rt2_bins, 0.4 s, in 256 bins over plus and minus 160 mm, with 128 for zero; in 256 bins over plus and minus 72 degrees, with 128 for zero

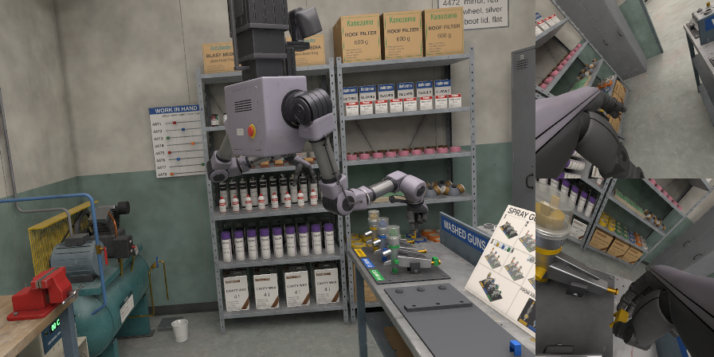R 549 -157 106, -1 0 -100, 81 59 -1, 15, tips 15 31 124, 22 61 125, 5 61 125, -12 43 56, -28 40 51. L 401 363 282, 0 0 -100, -100 0 0, 96, tips 15 12 123, 26 -105 124, 5 -106 125, -16 -106 122, -40 -102 103. Base. Camera -787 -1333 583, 50 86 -13, 86 -51 -8

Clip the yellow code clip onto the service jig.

0 162 174 119 128 128 156 255 128 128 128 128 128 128 128 128 128 128 128 128 128 128 128 128 128 128 128 128 128 0 128 128 128 128 128 128 128 128 128 128 128 128 128 128 128 128 128 128
